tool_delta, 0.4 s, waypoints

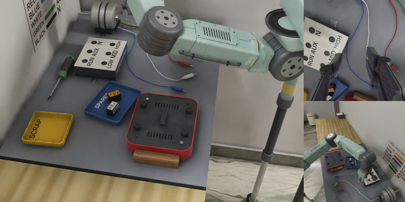R -57 728 1199, -6 100 -3, 97 7 24, 46. Base. Camera 886, 0 68 73, 100 0 0

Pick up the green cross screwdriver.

R488358542510488533500 B500500500
